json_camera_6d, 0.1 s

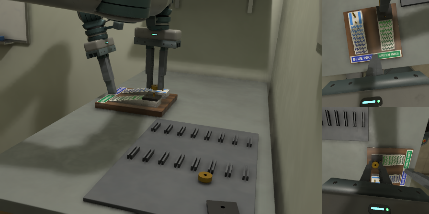R -17 -67 1060, -6 95 30, -92 -16 34, 24. L -160 -56 1156, 23 95 22, -26 28 -93, 0. Base. Camera 338, 6 -95 -30
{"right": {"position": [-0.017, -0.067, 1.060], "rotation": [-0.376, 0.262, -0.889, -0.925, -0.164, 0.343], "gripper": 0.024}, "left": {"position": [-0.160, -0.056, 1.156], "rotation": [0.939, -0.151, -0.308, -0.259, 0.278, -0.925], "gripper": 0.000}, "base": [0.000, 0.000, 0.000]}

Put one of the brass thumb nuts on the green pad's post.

{"right": {"position": [-0.019, -0.060, 1.057], "rotation": [-0.375, 0.264, -0.888, -0.925, -0.166, 0.342], "gripper": 0.000}, "left": {"position": [-0.160, -0.055, 1.156], "rotation": [0.940, -0.149, -0.308, -0.258, 0.279, -0.925], "gripper": 0.000}, "base": [0.000, 0.000, 0.000]}
